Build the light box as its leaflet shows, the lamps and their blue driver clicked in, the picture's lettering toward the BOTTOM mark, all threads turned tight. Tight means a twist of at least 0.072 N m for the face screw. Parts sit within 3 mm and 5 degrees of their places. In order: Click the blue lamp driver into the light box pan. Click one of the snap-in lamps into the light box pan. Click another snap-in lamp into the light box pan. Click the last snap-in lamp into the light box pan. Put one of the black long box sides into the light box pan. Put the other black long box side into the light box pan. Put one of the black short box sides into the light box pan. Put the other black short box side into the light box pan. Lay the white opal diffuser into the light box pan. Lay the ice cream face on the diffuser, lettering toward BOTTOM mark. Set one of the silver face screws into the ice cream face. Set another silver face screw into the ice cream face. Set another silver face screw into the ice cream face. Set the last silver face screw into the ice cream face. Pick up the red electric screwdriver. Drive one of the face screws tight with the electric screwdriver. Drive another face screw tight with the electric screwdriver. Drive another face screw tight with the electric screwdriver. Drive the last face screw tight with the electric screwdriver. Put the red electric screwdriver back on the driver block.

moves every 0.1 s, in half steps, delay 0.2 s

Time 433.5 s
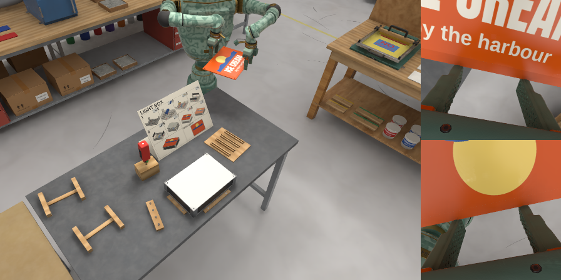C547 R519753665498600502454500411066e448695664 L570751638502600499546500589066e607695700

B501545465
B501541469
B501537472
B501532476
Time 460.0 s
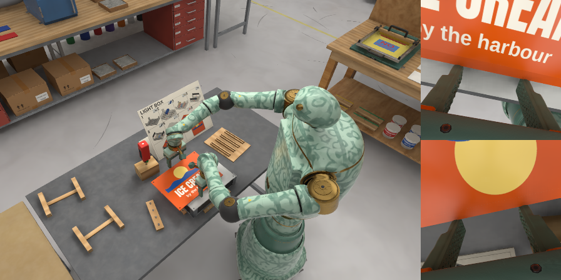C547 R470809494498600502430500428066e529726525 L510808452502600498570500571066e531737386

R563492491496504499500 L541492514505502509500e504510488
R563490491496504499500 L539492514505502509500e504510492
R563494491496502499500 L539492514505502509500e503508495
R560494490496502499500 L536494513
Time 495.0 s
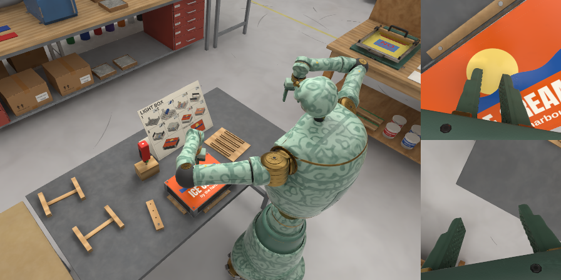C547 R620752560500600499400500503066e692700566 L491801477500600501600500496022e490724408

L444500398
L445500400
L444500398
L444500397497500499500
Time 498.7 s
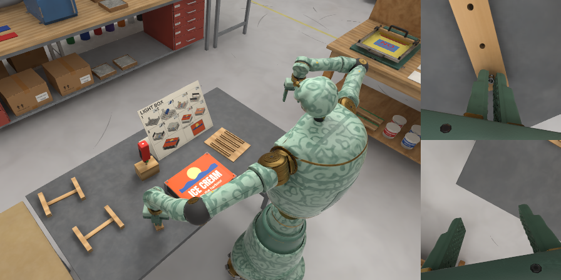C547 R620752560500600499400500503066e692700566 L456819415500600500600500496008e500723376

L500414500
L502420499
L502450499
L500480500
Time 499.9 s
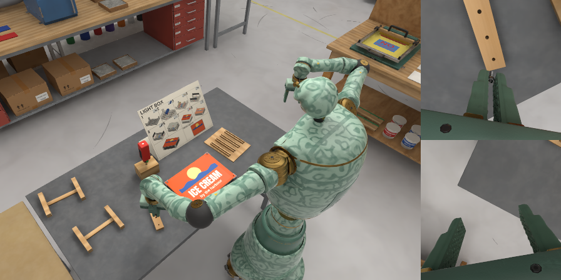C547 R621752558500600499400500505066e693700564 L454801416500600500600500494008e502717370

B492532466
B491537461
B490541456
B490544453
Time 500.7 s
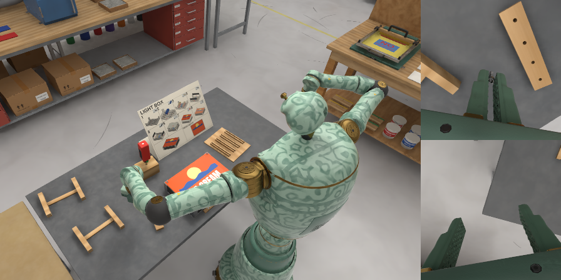C547 R627752529500600499404500528066e698700521 L432801429500600500596500472008e470717373

B490544454
B490541457
B491537461
B492533465
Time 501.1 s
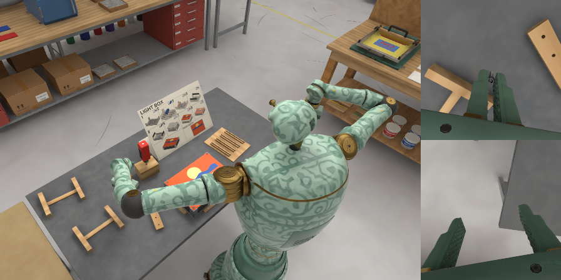C547 R627752511499600500409500541066e696700493 L420801439500600500591500459008e449717378

B493528471
B495521478
B496515484
B498509491
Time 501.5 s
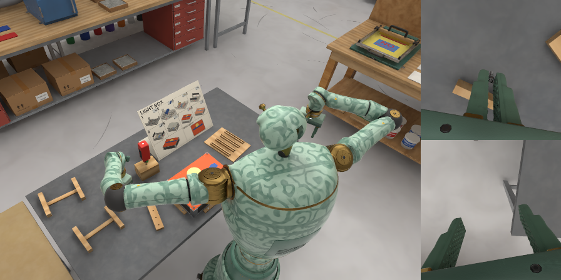C547 R625752499500600500413500549066e692700472 L412802447500600500587500450008e435717384

hold
hold
hold
hold
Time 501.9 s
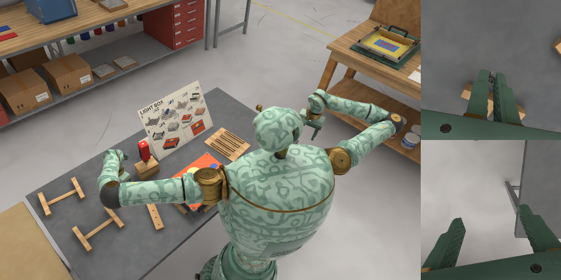C547 R625752496500600500414500551066e691700467 L410801449500600500586500448008e430717386

hold
L523472505
L553448512
L582460517
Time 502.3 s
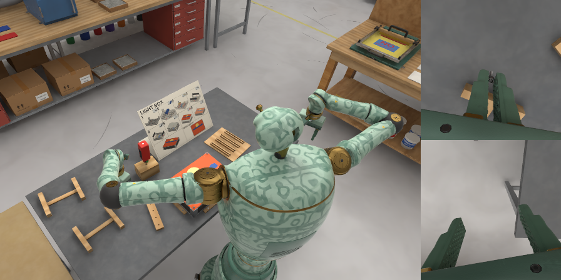C547 R625752496500600500414500551066e691700467 L411801449500600500586500448008e430717386

L599490519
L609506522
L610506524
L611506522
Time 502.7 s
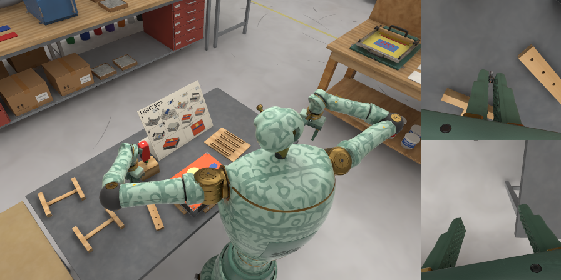C547 R625752496499600500414500551066e691700467 L429795453499600500586500448008e431716384

L611506522
L609506522502500499500
L609506522
L609504522e504516568
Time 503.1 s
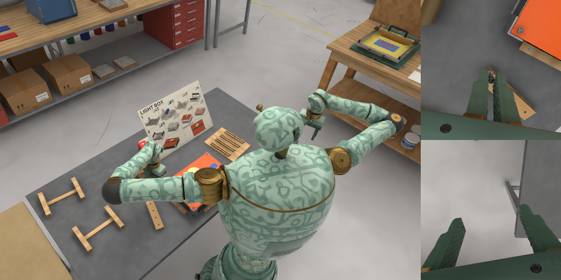C547 R625752496500600500414500551066e691700467 L452796457500600499586500448008e430718391

L609504522
L609506522
L609506522
L609504522
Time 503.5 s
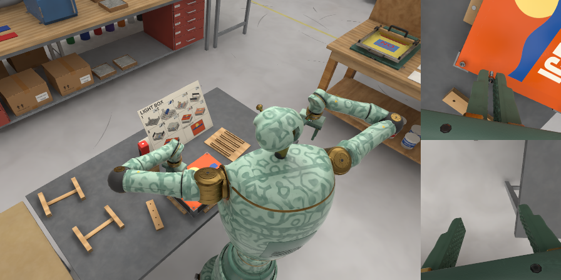C547 R625752496500600500414500551066e691700467 L475798462499600500586501448008e431723405

L611506522
L611506522501500497500
L609506522
L608506520
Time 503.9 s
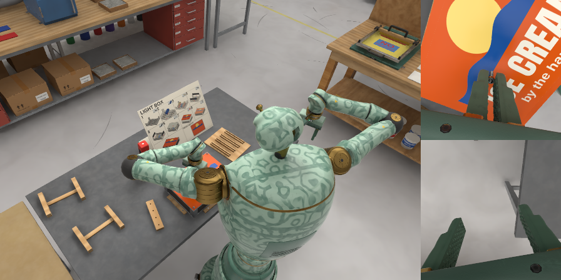C547 R625752496500600500414500551066e691700467 L498799466499600500586500448008e438730425

L608506520
L609504522
L609504522
L611504522
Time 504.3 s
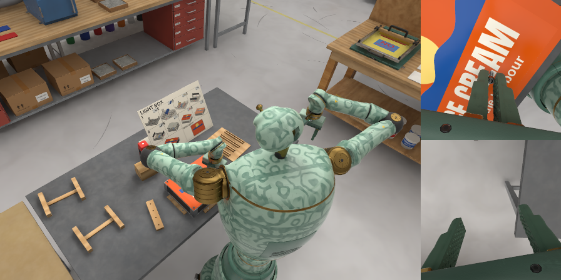C547 R625752496500600500414500551066e691700467 L521800471500600500586500448008e452736444

L601504518
L563502512
L522500503
hold
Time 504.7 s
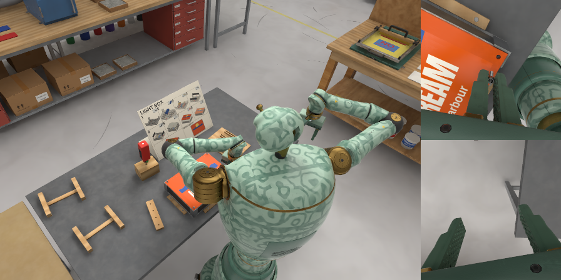C547 R625752497500600500414500551066e691700467 L543801475500600499586500448008e471741458

L496500499
L499502503
L501510508
L501520515
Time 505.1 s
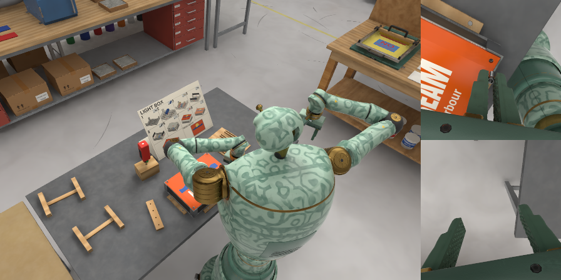C547 R625752496500600500414500551066e691700467 L544802475500600500586500448008e474741459

L500522513
L499516504
hold
L497510499
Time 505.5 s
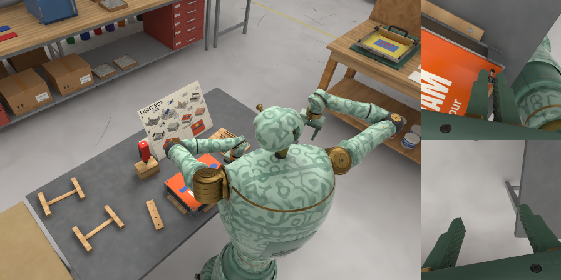C547 R625752496499600500414500551066e691700467 L544805478500600500586500448008e475743459

hold
hold
L499506498
L499502498
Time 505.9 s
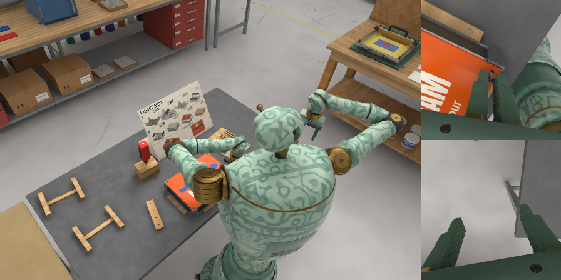C547 R625752496499600500414500551066e691700467 L544805478501600500586500448008e475743459

hold
hold
L499502496
L497502497
hold
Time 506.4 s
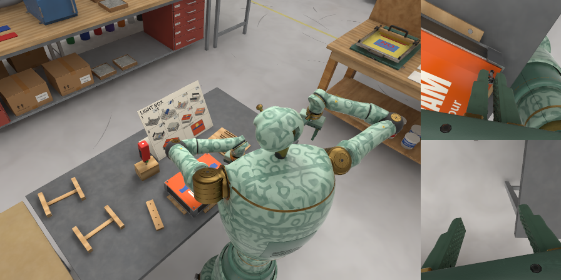C547 R625752496499600500414500551066e691700467 L544805478500600500586500448008e475743459

L495502497
L496502499
hold
L498502501
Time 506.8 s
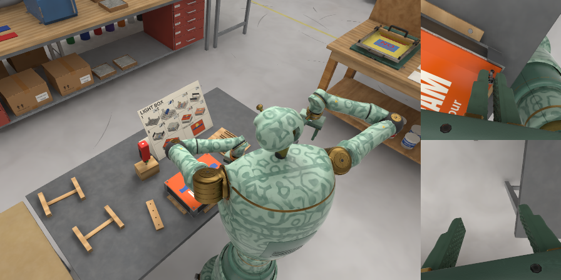C547 R625752496499600500414500551066e691700467 L544805478501600500586500448008e475743459

L499502503
L500506500
L499510498
hold
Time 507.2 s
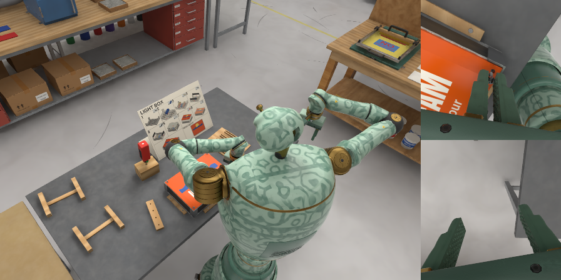C547 R625752496499600500414500551066e691700467 L544805478500600500586499448008e475743459

hold
L499506498
L502502499
L501502497
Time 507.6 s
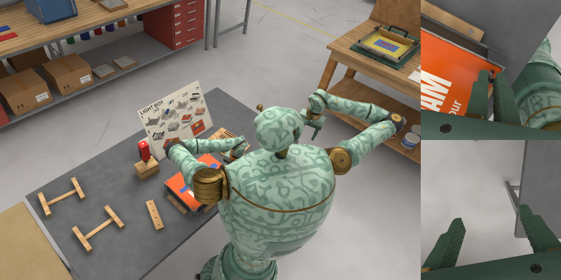C547 R625752496499600500414500551066e691700467 L544805478500600500586500448008e475743459

L501502496
L498502494
L496502495
L495502497
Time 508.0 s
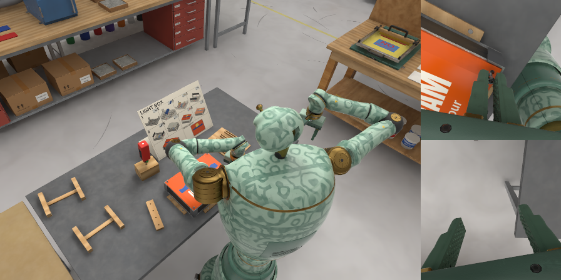C547 R625752496499600500414500551066e691700467 L544805478500600500586500448008e475743459

L496502499
L496502501
L497502503
L499502504
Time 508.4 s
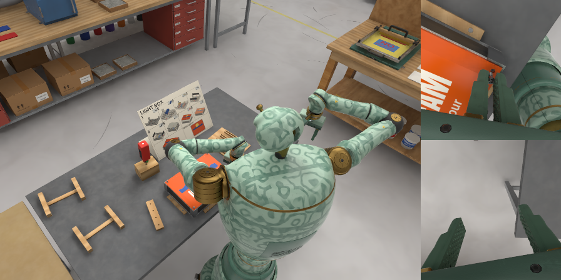C547 R625752496499600500414500551066e691700467 L544805478500600500586500448008e474743459

L501502504
L502506499
L501508497
L499508496
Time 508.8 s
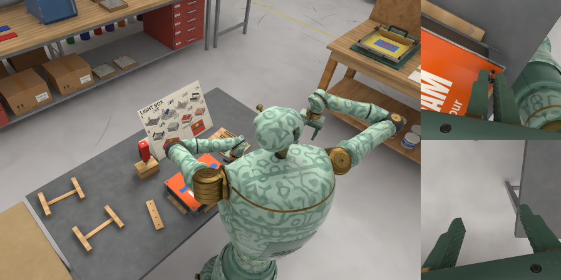C547 R625752496499600500414500551066e691700467 L544805478500600500586500448008e475742459

hold
hold
L501506497
L503502497
L503502495
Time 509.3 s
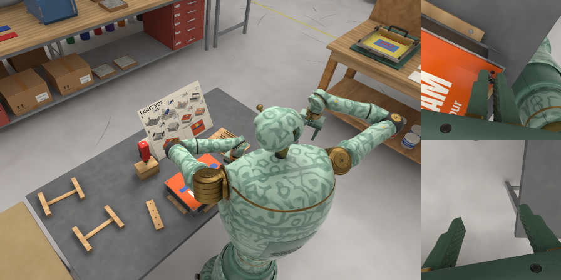C547 R625752496499600500414500551066e691700467 L544805478500600500586500448008e475743459

L500502494
L496502493
L494502496
L494502500
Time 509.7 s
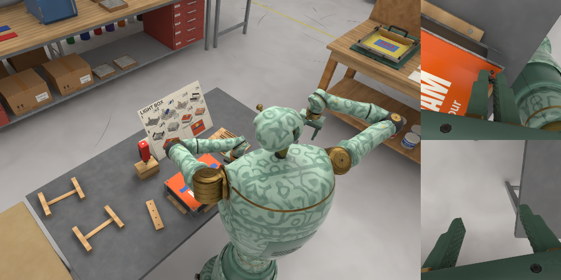C547 R625752497499600500414500551066e691700467 L544805478500600500586500448008e475743459

L495502504
L497502505
L502502506
L503502503
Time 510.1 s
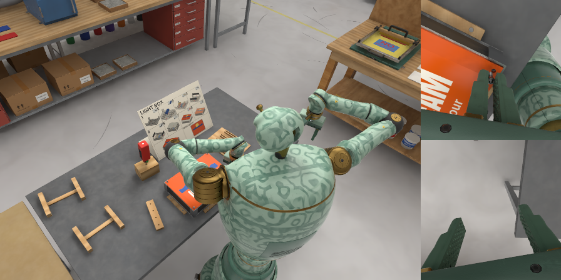C547 R625752496499600500414500551066e691700467 L544805478500600500586499448008e474742459

L504502501
L503506497
L501508496
L499508496
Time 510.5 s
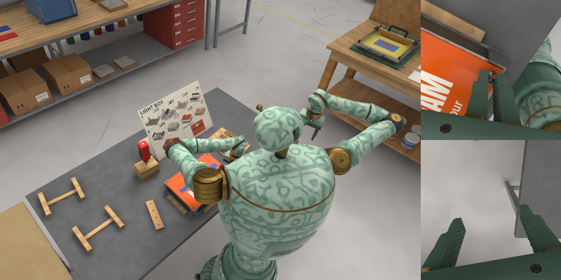C547 R625752496499600500414500551066e691700467 L544805478500600500586500448008e475742459

hold
hold
L499504496
L499500496
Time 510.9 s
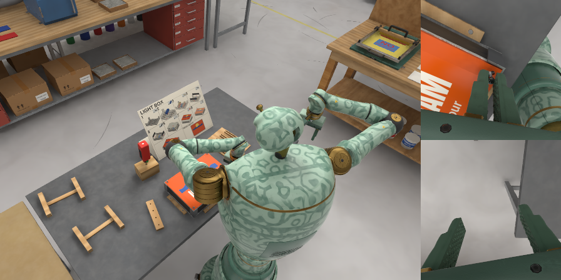C547 R625752496499600500414500551066e691700467 L544805478500600500586500448008e475742459

L499498498
L501496497
L502496499
hold
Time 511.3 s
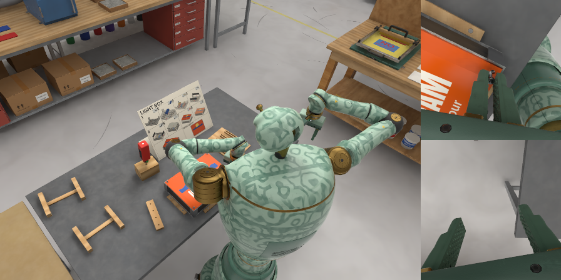C547 R625752496499600500414500551066e691700467 L544805478500600500586500448008e475742459

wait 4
L499498496
hold
hold
hold
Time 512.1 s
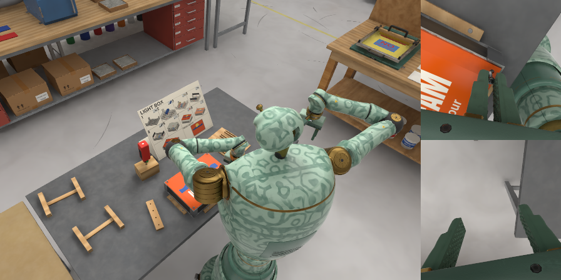C547 R625752496499600500414500551066e691700467 L544804478500600500586500448008e475742459

L502500499
L504502501
hold
hold
hold
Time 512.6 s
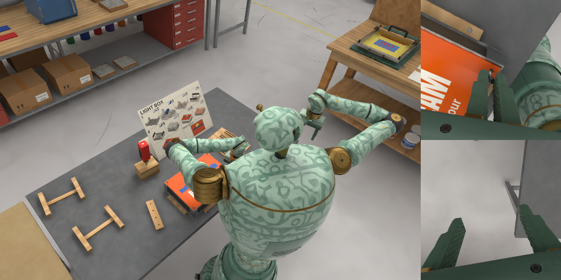C547 R625752496499600500414500551066e691700467 L545805478500600500586500448008e475742459

L500500500
L500502500
L499504498
L499506498
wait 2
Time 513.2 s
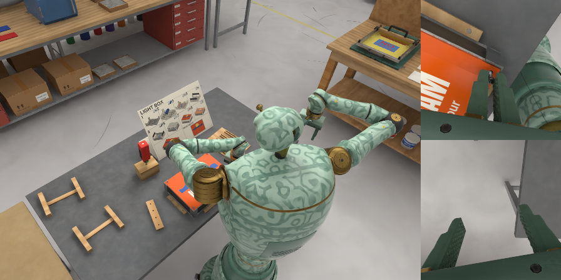C547 R625752496499600500414500551066e691700467 L545805478500600500586500448008e475743459

hold
L499504498
L497508499
L497510497
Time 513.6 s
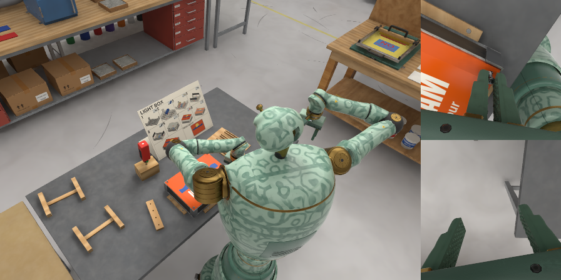C547 R625752496499600500414500551066e691700467 L545806478500600500586500448008e475743459

L497514497
hold
hold
hold
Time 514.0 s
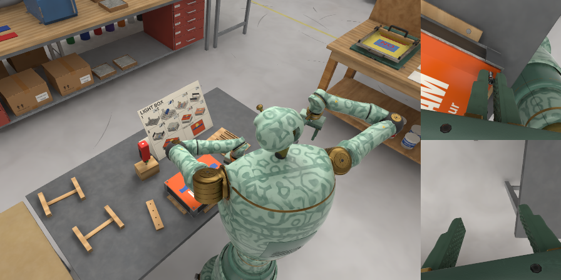C547 R625752496499600500414500551066e691700467 L545807477500600500586500448008e475743459

L497504499
L497498499
L500498500
hold
L500502500
L500506500
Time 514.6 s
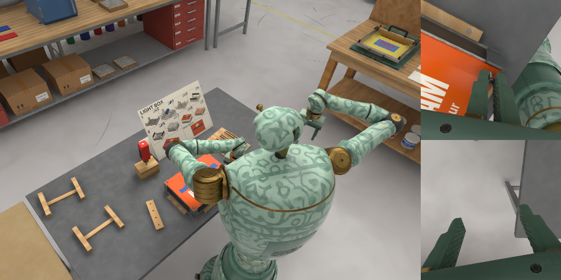C547 R625752497499600500414500551066e691700467 L544807478500600500586500448008e475743459

hold
L500506500
hold
hold
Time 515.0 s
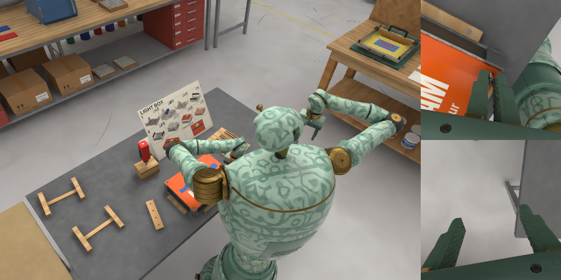C547 R625752496499600500414500551066e691700467 L545807478500600500586500448008e475743459

L500502500
L500500500
L500498500
L500496500
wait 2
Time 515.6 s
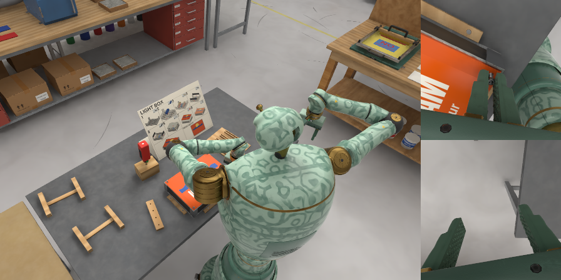C547 R625752496499600500414500551066e691700467 L545806478500600500586500448008e475743459

hold
L502498499
hold
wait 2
L501506497
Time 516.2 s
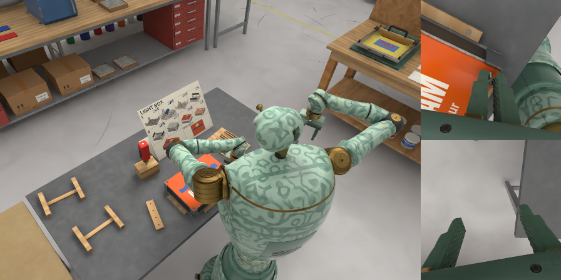C547 R625752496499600500414500551066e691700467 L545806478500600500586500448008e476743459

L501508497
L500506500
hold
hold
hold
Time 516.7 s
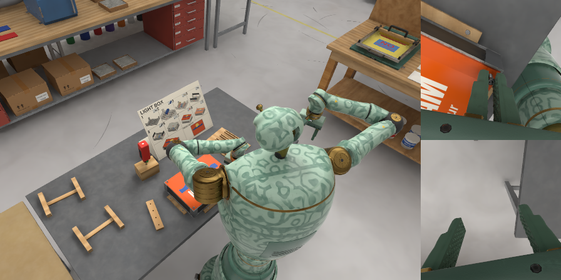C547 R625752496499600500414500551066e691700467 L545807478500600500586500448008e476744459

L499504498
L499508498
hold
hold
hold
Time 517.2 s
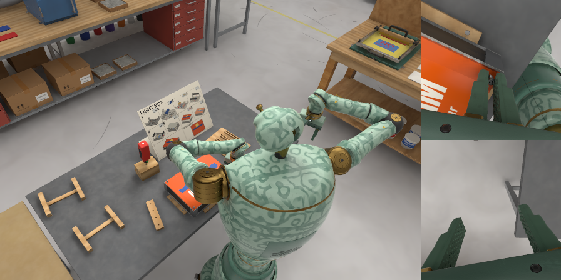C547 R625752496499600500414500551066e691700467 L545808478500600500586500448008e476744459

L499502498
L499502498500500500511
hold
L499500498
hold
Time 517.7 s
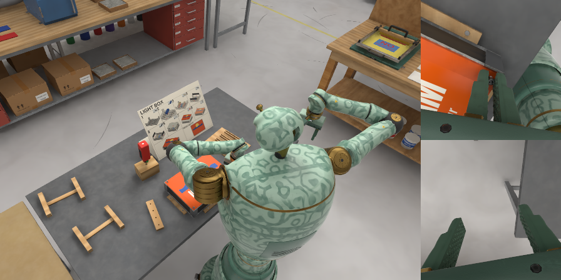C547 R625752496499600500414500551066e691700467 L545809478500600500586500448012e476744458

hold
hold
L500454500500502500540
L500406500500502500540
L500384500500504500540
